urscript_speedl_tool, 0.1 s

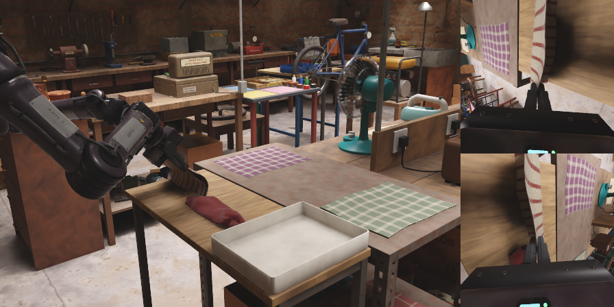R -155 426 1223, 51 77 38, 63 -64 45, 3. L -245 427 1347, 52 77 37, -62 64 -46, 3. Base. Camera 526, -1 30 95, 100 3 0

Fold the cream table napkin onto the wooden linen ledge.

speedl(in_tool([0.005, -0.099, 0.006, -0.15, -0.05, -0.04]), a=5) # right
rq_move(244) # right
speedl(in_tool([0.004, 0.097, -0.003, 0.13, -0.02, 0.02]), a=5) # left
rq_move(251) # left
set_base([0.000, 0.000, 0.00])
